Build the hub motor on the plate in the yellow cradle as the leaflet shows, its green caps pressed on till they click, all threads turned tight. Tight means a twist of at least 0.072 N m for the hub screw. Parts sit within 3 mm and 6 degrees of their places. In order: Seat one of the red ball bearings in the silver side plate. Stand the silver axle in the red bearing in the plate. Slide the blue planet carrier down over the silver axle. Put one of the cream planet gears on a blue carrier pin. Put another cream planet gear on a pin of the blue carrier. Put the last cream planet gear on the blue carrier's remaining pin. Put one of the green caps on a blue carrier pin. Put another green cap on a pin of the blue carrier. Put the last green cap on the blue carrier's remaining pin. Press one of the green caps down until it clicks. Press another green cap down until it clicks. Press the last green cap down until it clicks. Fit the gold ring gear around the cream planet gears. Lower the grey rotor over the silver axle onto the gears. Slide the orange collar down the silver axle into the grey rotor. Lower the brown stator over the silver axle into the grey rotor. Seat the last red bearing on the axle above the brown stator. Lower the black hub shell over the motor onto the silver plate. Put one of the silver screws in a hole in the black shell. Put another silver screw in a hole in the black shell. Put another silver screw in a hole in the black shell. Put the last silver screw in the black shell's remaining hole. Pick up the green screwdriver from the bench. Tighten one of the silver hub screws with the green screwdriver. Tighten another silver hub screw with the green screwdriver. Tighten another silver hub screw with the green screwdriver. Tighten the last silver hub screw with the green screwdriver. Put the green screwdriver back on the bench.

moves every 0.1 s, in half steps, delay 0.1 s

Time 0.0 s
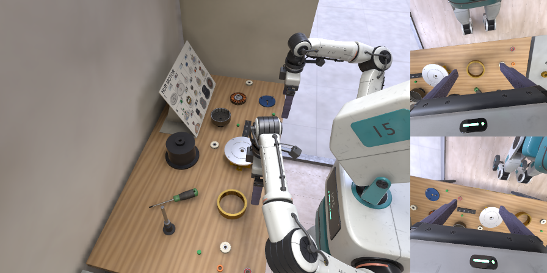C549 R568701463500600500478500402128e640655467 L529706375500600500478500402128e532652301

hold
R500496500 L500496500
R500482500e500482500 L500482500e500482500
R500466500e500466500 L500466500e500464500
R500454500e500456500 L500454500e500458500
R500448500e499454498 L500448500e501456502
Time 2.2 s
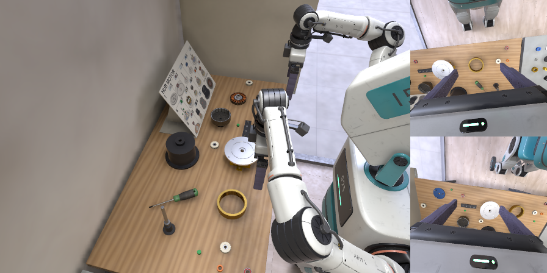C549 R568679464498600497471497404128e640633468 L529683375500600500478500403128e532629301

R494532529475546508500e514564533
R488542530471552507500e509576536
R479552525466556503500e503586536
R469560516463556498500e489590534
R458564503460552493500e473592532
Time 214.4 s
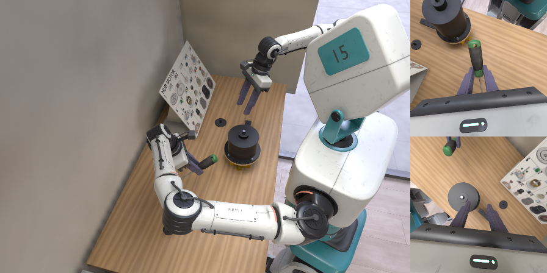C549 R525702460469594489465499594050e615645497 L483729410546588513527500404027e474660330

R490446406492510521500e503462482 L579442546511502466500
R492450409493510519500e496462478 L579444546511500466500
R493456419494508515500e489464478 L572450540510500465500e495542519
R494462432495504511500e487468478 L561456535509502467500e491558516
R495470449496502507500 L545468527507502475500e497552512
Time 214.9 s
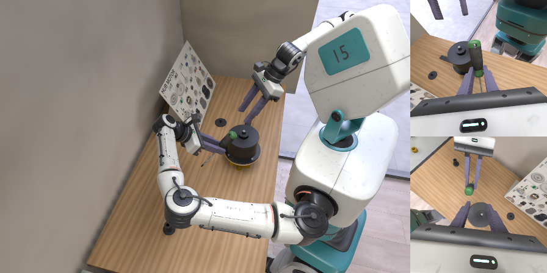C549 R523689436451587487474499597050e615635492 L504714422572567519526500403027e473665336

R497478464496502505500 L532478519505500483500e499534512
R499488481 L516488511503500490500e500518506
L505496504
hold
hold
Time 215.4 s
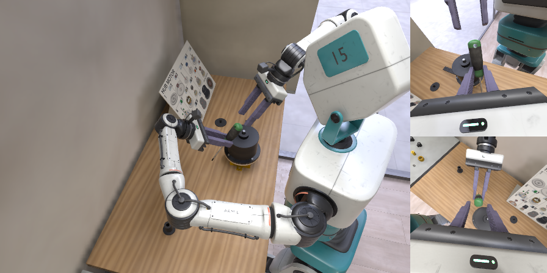C549 R522685429449585487475500597050e613631488 L510710426579558520525500403027e473673339

R490518497
R481536495
R475544493
R473548493
R471548492
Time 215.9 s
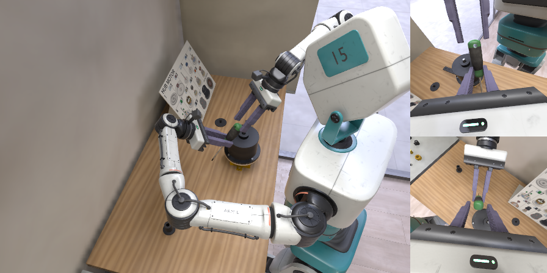C549 R518692428449585486475500597050e608632488 L510710426579558520525500403027e473673339

R471546492
R477538494
R485528496
R492514498
hold
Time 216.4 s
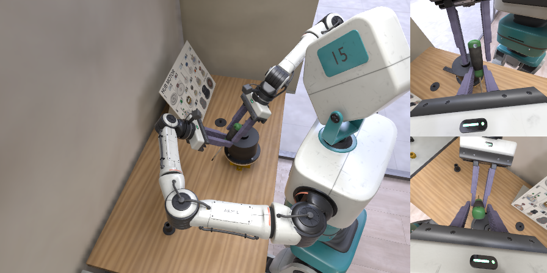C549 R512702426449585486475500597050e600634487 L510710426579558520525500403027e473673339

hold
R500500500500500500460
R500500500500500500460
R500500500500500500460
hold
R500498500500500500467
Re503494497
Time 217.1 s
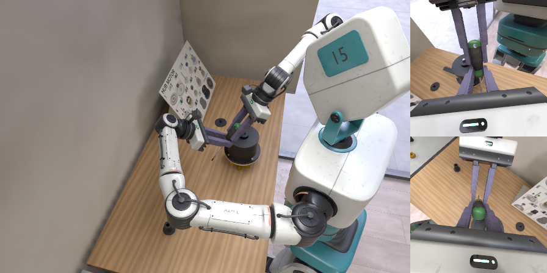C549 R512703426449585487475500597033e599634487 L510710426579558520525500403027e473673339

hold
R500500500
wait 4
L500500500500500500523
hold
hold
hold
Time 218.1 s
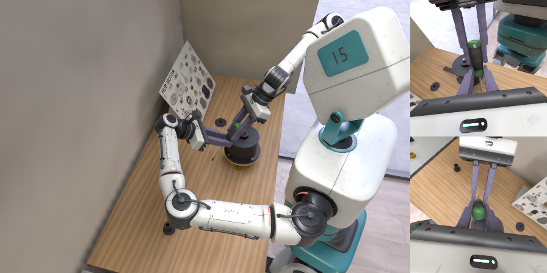C549 R512703426449585486475500597033e600634487 L510710426579558520525500403027e473673339

hold
hold
R499492504501498498500 L492494498
R497480510502496492500 L479484494e499508502
R496472515507494483500 L467476491e501506498
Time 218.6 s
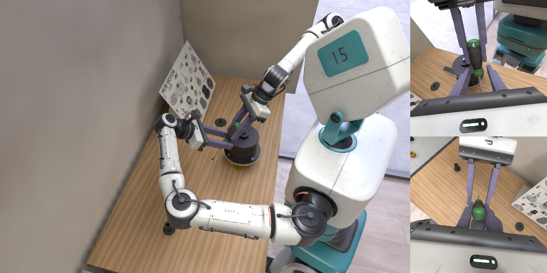C549 R511702427450586486474500597033e600634487 L509709426579558520525500403050e473673339

R498472514509488475500 L462472488e501496504
R501472513510486472500e463492477 L462472486499500504500
R502470517512484470500e456484471 L472478480497500510500
R500468516512484470500e451482466 L472488472497500520500
R502472517514486471500 L466502464493500527500
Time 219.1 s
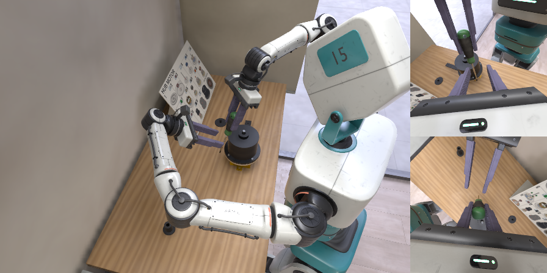C549 R511693431475596490462500593033e591632482 L500702421576562520525500403050e473670338

R499470518516486473500 L461506462491500533500
R499470518513486475500 L461512460490500535500
R500480516512490480500 L461512460490500535500
R499496512507494489500 L461514460489500534500
R498516508 L461514462488500536500e508468477
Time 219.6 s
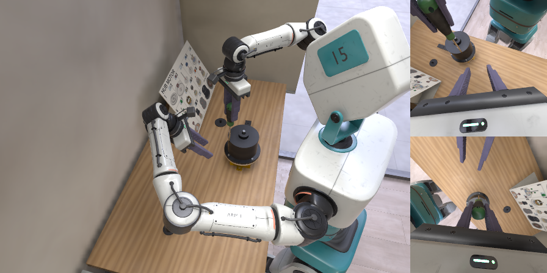C549 R511687436499600499451500587033e579629471 L489705410552584514526500403050e473662330

R499538504 L461512462490500537500e509468475
R499556502 L461512460490500535500e507476475
R498566499 L459514460490500535500e507480475
R500564500 L459514462490502535500
R500550500 L459512462490500535500
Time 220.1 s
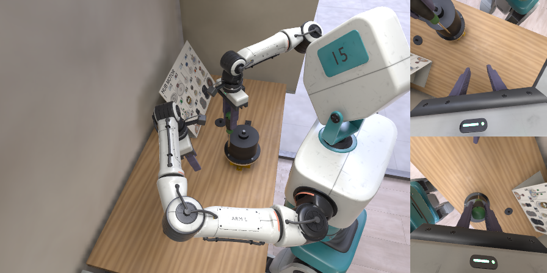C549 R511700436500600500451500587033e577633473 L477708400520598506526501403050e475655323

R500530500500488500500 L464510463492500529500
R500512500500464500500 L470510467492500521500
R500502500500442500500 L477508477494500513500
R500498500500428500500e495512505
R500498500500420500500 L499500498
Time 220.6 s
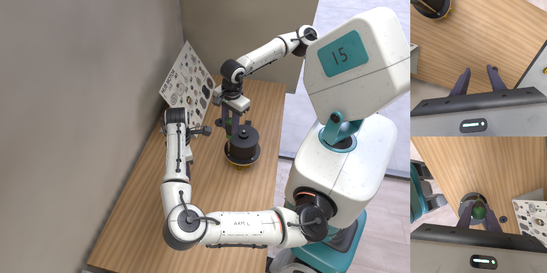C549 R511706437500600500425500567033e575638476 L469711392500600500525500403050e477654318

R500498500500416500500
R500500500500416500500
R500500500500416500500
R500500500502422501500e493510502
R500500500502434501500
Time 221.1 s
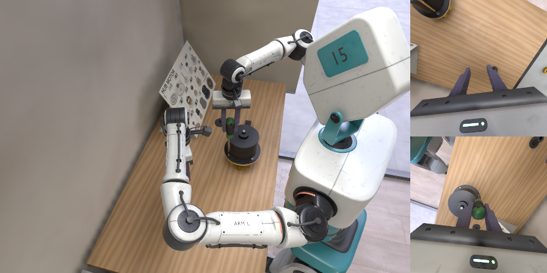C549 R511706436500600499400500493033e574643479 L469711392500600500525500403050e477654318

R500500500500456500500
R500500500501482498500
R500498500500496500500
hold
R500500500500500500500
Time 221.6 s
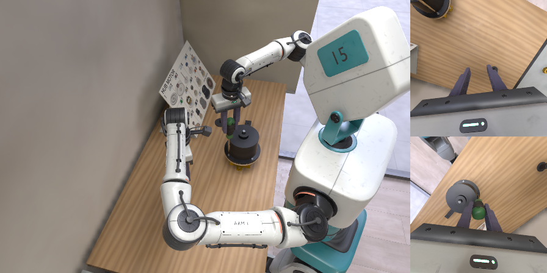C549 R511706436500600500406500467033e573645479 L469711392500600500525500403050e477653318

R500502500
R496506499
R496510499
R498512499
R500512500
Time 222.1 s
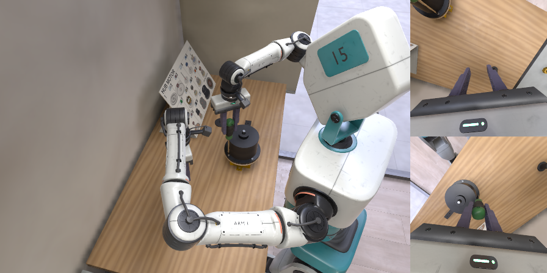C549 R510707436500600500406500467033e572645479 L469711392500600500525500403050e477653318

R500512500
R500512500
hold
hold
R499504502
R499496502
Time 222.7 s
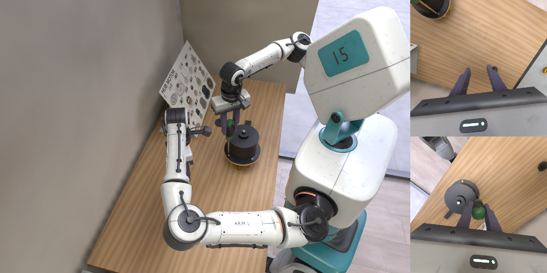C549 R511708436500600500406500467033e572646479 L469711392500600500525500403050e477653318

R499494502
R499496502
R499506502
R499516502
R500514500
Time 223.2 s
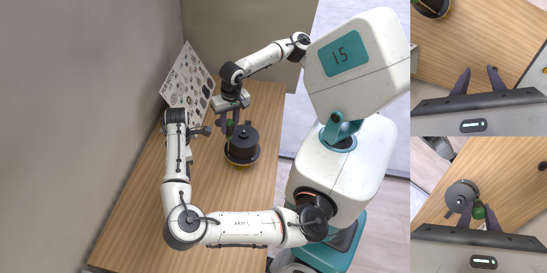C549 R510708437500600500406500467033e572646479 L469711392500600500525500403050e477653318

hold
hold
R498504499
R500496500
R501494498
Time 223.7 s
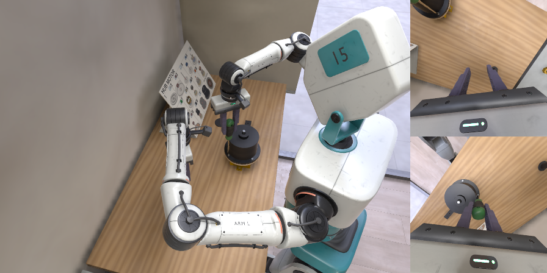C549 R510708437500600500406500467033e572646479 L469711392500600500525500403050e477653318

R502496494
R502508494
R501516498
R500514500
hold
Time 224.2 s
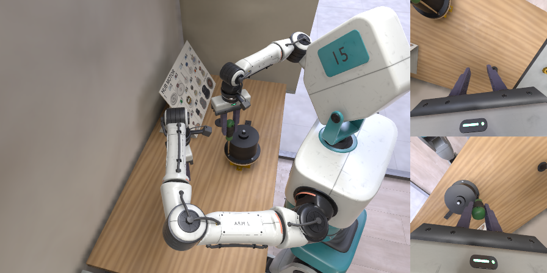C549 R511708436500600500406500467033e572646479 L469711392500600500525500403050e477653318

hold
R499504502
R499496502
R498494501
R498496499
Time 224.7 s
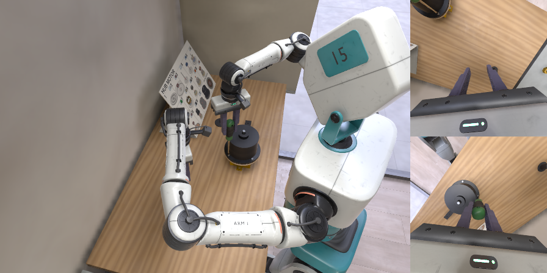C549 R510708436500600500406500467033e572646479 L469711392500600500525500403050e477654318

R498508499
R500516500
R500514500
hold
hold
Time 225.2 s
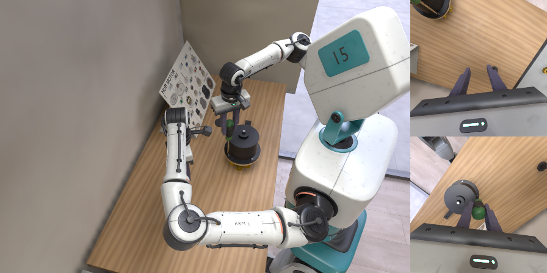C549 R510708436500600500406500467033e572646479 L469711391500600500525500403050e477653318

R499504502
R499496502
R501494502
R505496504
R503508503
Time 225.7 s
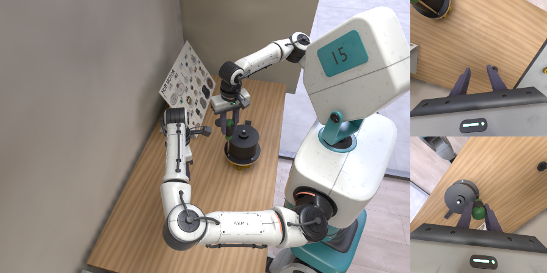C549 R510707436500600500406500467033e572646479 L469711392500600500525500403050e477654318

R499516502e501502502
R500512500e502498501
hold
hold
hold
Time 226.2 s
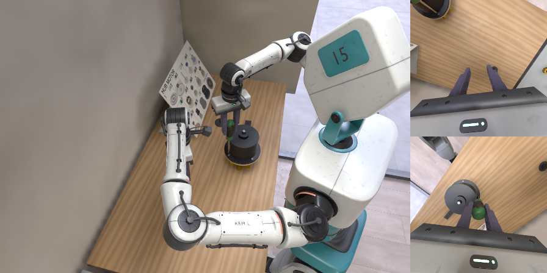C549 R511709437500600500406500467033e573646479 L469711392500600500525500403050e477653318

R499506502500528500500
R499504502500558500500
R499504502500580500500
R499504502500594500500
R499504502500600500500e508476492
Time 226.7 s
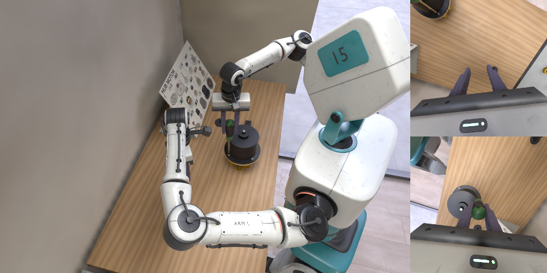C549 R511709437500600500401500513033e573644479 L469711392500600500525500403050e477653318

R499504502500602500500
R501504502502602501500
R501504502502602501500
R501504502502602501500e510472486
R501504502502602501500
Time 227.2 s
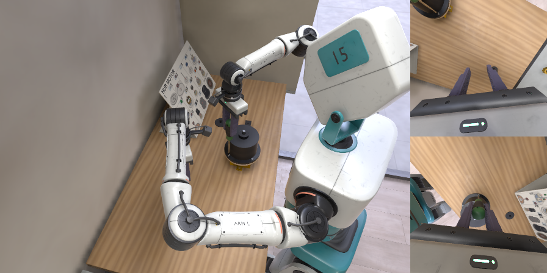C549 R511709437500600499455501589033e575638477 L469711392500600500525500403050e477653318

R501504502502602499500
R501504502502600499500
R502504501502600499500e509470475
R502504501502602499500
R502504501502602499500
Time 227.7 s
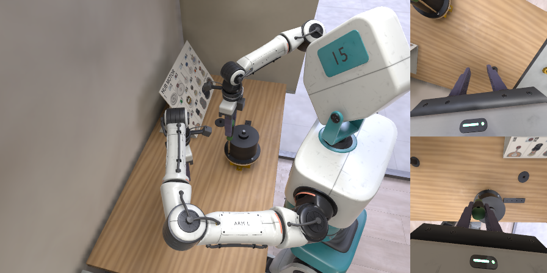C549 R511709437500600499548501588033e578631472 L469711392500600500525500403050e477654318

R502504501502600499500
R502504501502600499500e505468468
R502504501502602499500
R502504499502602499500
R502504499501598498500
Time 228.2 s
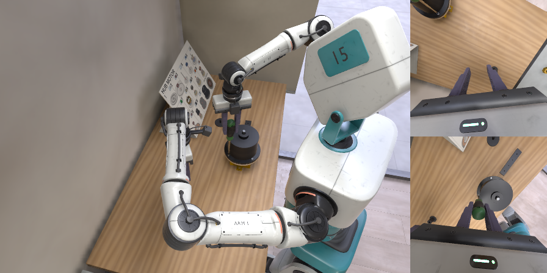C549 R512709437499600499600501510033e580623465 L469711392500600500525500403050e477653318

R502504501501584498500
R500504500501566498500
R501504498501538496500
hold
R502504501501502498500
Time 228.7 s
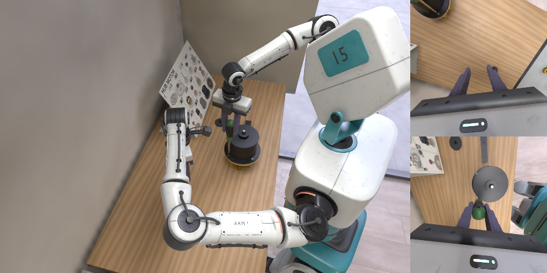C549 R511709436499600500588500452033e580619458 L469711392500600500525500403050e477653318

hold
hold
R502496501
R502488501501494498500
R502488499501468498500
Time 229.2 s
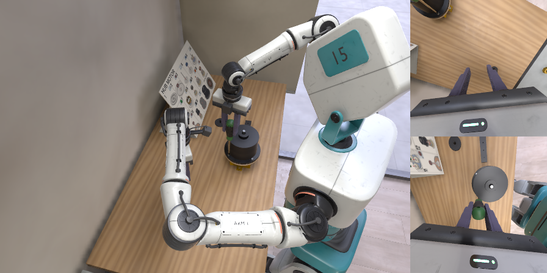C549 R512708437499600500587500452033e581618458 L469711392500600500525500403050e477653318

R499496498500440500500
R498500499500416500500e496518524
R499500502500398500500
R499500502500392500500
R499500502500392500500
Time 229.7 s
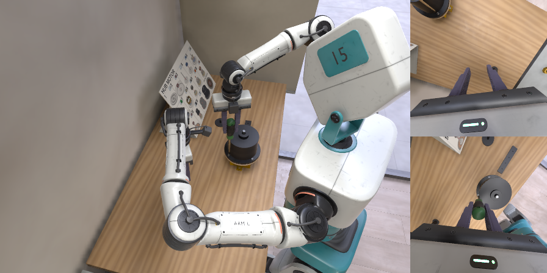C549 R512707437500600500598500522033e580622463 L469711392500600500525500403050e477653318

R499500502500392500500
R500500500500392500500e496524524
R500500500499392502500
R500498500500392500500
R499500502500392500500
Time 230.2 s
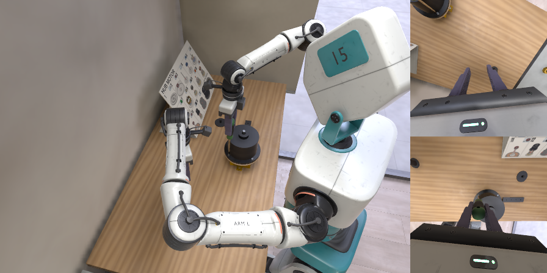C549 R512707437500600500530500595033e578630472 L469711392500600500525500403050e477653318

R498500501500392500500
R498500499500392500500e492522512
R498500499500392500500
R498500499500392500500
R498500499500392500500
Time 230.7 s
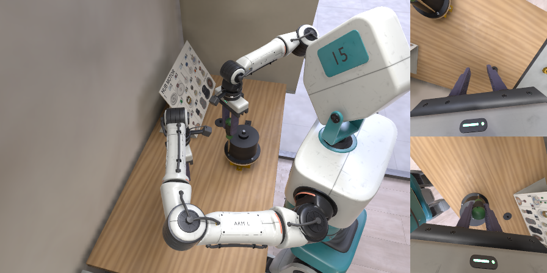C549 R511707437500600500441500581033e575638476 L469711392500600500525500403050e477653318

R498500499500392500500
R501500498500392500500e492518506
R501500498500392500500
R501500498500392500500
R501500498502392499500
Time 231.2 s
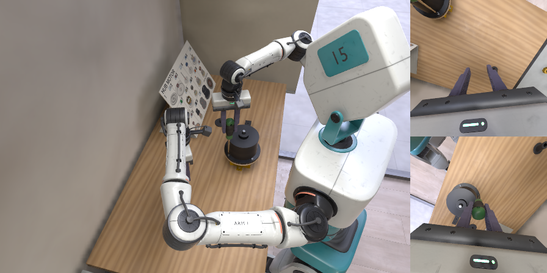C549 R511707437500600500402500480033e573645479 L469711392500600500525500403050e477653318

R501500498502394501500
R499500498500406500500e495514503
R500498500500426500500
R500500500500460500500
R500500500500488500500
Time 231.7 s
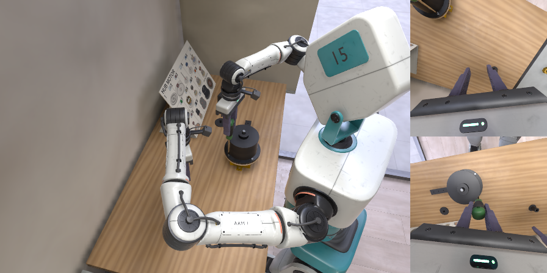C549 R511707437500600500449500414033e571650480 L469711392500600500525500403050e477653318

R500498500500498500500
hold
R501500498
R500508500
R500514500500504500500
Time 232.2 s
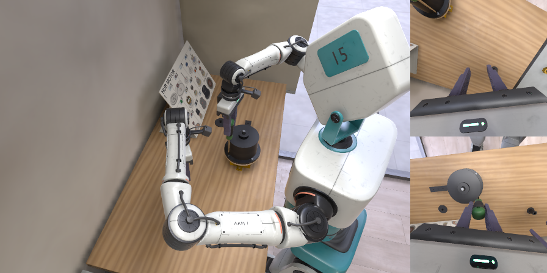C549 R511707436500600500451500413033e571650480 L469711392500600500525500403050e477653318

R500510500500530500500
R500504500500560500500
R499504502500584500500e505482495
R499504502500602500500
R499504502500608500500
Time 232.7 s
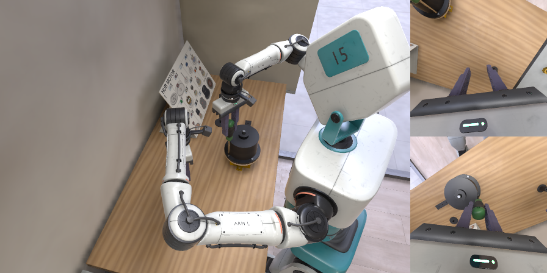C549 R511709437500600500415500447033e572649480 L469711392500600500525500403050e477653318

R499504502500610500500
R499504502500610500500e510476494
R499504502500610500500
R501504502500610500500
R502504501502610501500
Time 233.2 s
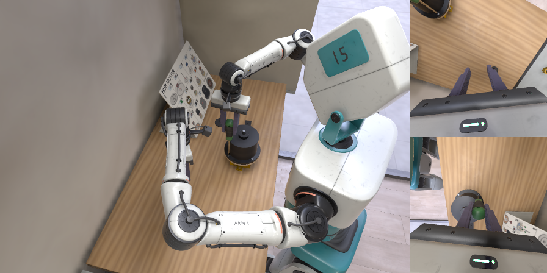C549 R511709437500600499407501537033e574643478 L469711392500600500525500403050e477653318

R502504501502610501500e510472486
R501504502500610500500
R501504502500610500500
R502504501502610501500e507470481
R500504500502608501500
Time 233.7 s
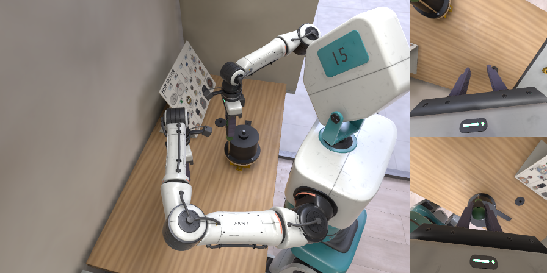C549 R511709437500600499496501600033e576637476 L469711392500600500525500403050e477654318

R500504500502608499500
R500504500501610498500e507468473
R502504501500610500500
R502504499502608501500
R501504498502608499500
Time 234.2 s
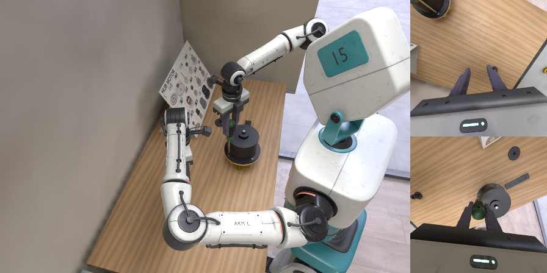C549 R512709437499600499584501554033e578628470 L469711392500600500525500403050e477654318

R500504500501610498500
R500504500501608498500
R500504500500592500500e504472464
R500504500500572500500
R500504500501542498500
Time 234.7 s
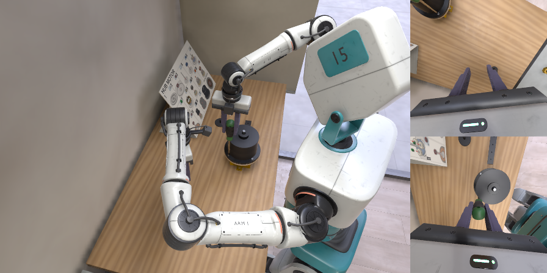C549 R511709437499600499593500463033e580621461 L469711392500600500525500403050e477653318

hold
R502504501500502500500
hold
hold
R500496500
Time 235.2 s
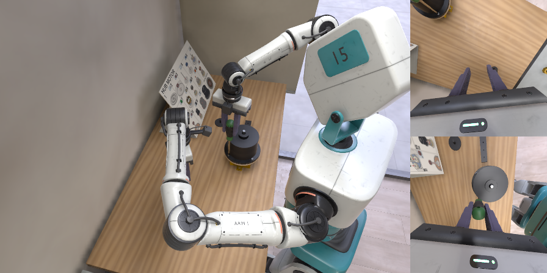C549 R511709436499600499587500451033e580619459 L469711392500600500525500403050e477653318

R500488500501494498500
R501488498501470498500
R501496498502440501500
R499500502502414501500
R501500502500400500500
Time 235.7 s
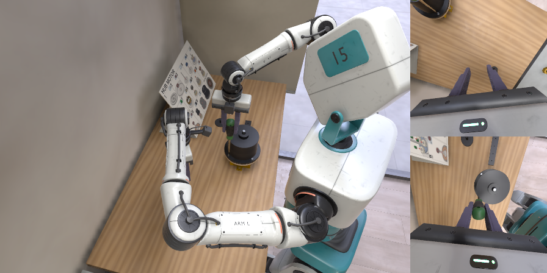C549 R511707436500600501598500482033e580621461 L469711392500600500525500403050e477653318

R499500502498394499500
R499500502500392500500
R499500502500392500500
R500500500500392500500e494524521
R500500500500392500500
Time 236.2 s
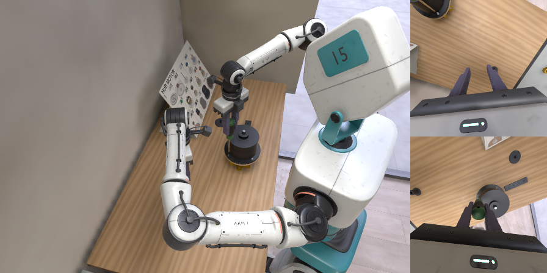C549 R511707437500600500574500567033e578629470 L469711392500600500525500403050e477653318

R500500500500392500500
R499500502500392500500
R499500502500392500500
R498500499500392500500e492522512
R498500499500392500500
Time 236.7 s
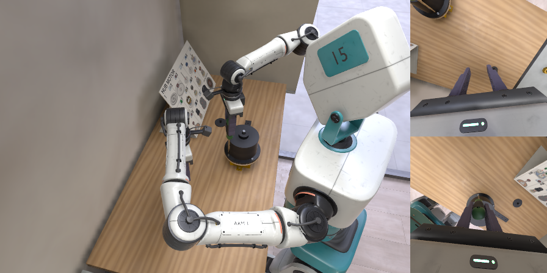C549 R511707437500600500480500598033e576637476 L469711392500600500525500403050e477653318

R500500500500392500500
R500500500500392500500
R498500499500392500500e492520506
R499500498500390500500
R499500498500390500500
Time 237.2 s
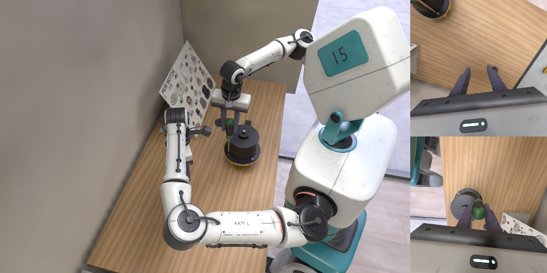C549 R511707437500600500402500522033e574643479 L469711392500600500525500403050e477653318

R500500500501392498500
R500500500502392501500
R501500498500394500500e495514503
R501498498500408500500 L500500500
R501498498500428500500
